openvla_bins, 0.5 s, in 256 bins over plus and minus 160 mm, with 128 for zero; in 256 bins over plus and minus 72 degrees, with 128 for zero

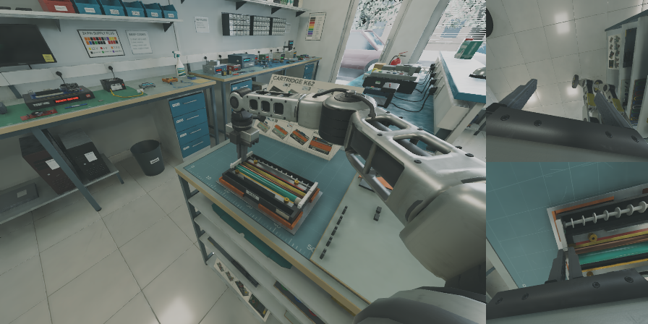R -4 -19 637, 0 80 60, 75 39 -53, 7. L -478 161 138, 0 80 60, 91 -25 34, 110. Base. Head -25 37. Camera 432, 0 -80 -60

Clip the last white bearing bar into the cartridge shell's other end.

128 136 134 128 128 128 0 128 128 128 128 128 128 255 128 128 128 128 128
